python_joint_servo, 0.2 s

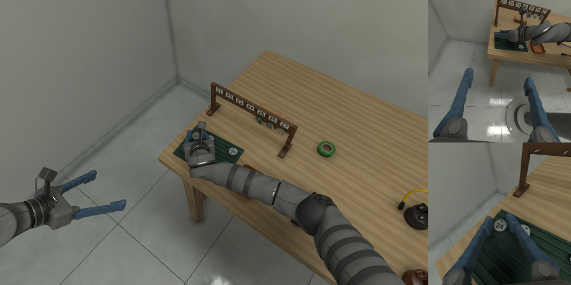R joints 55 -1 -81 65 16 -67 -86, 709 124 24, 84 16 -52, 19 -98 0, 33. L joints 34 106 -65 131 127 -13 137, 414 349 155, 59 -52 -62, -63 -77 5, 124. Camera 132 42 829, 56 1 -83, 3 -100 0
right.servo_j([0.962, -0.017, -1.417, 1.141, 0.287, -1.165, -1.495])
right.gripper.move(0.033)
left.servo_j([0.594, 1.845, -1.127, 2.293, 2.222, -0.226, 2.393])
left.gripper.move(0.124)

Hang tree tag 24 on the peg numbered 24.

right.servo_j([0.965, -0.008, -1.434, 1.132, 0.291, -1.120, -1.516])
right.gripper.move(0.029)
left.servo_j([0.594, 1.843, -1.126, 2.291, 2.223, -0.227, 2.393])
